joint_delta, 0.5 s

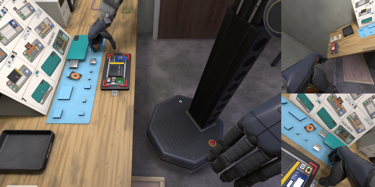R joints 76 60 -102 120 35 -87 72, 393 -264 876, -18 9 -98, 87 -44 -20, 51, tips 15 2 124, 15 91 125, 6 44 74, -10 40 66, -22 39 60. L joints -95 -66 144 125 79 -114 19, 334 358 1116, 0 0 -100, -100 0 0, 96, tips 15 12 123, 21 -106 124, 4 -106 125, -13 -107 122, -28 -104 102. Torso joints 589. Base. Camera 536 389 1420, -26 -53 -81, -89 45 -1

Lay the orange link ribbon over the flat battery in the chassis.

R543508492505509520472501t499500500i500500500m500500500r500500500l500500500 B500500500
